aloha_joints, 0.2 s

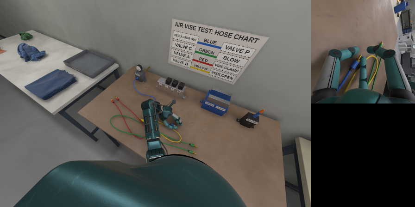R joints -40 18 96 -45 -98 158, 445 79 28, 1 -83 -56, -86 -29 42, 23, tips 0 -20 152, 17 10 152, -17 10 152. Torso joints 653. Base. Camera 94 37 680, 52 30 -80, 51 -86 0
[-0.691, 0.313, 1.668, -0.790, -1.716, 2.765, 0.16, 0.000, -0.020, 0.152, 0.017, 0.010, 0.152, -0.017, 0.010, 0.152, 0.653, 0.000, 0.000, 0.000]

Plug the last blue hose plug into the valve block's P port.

[-0.688, 0.311, 1.676, -0.781, -1.698, 2.740, 0.16, 0.000, -0.020, 0.152, 0.017, 0.010, 0.152, -0.017, 0.010, 0.152, 0.653, 0.000, 0.000, -0.001]
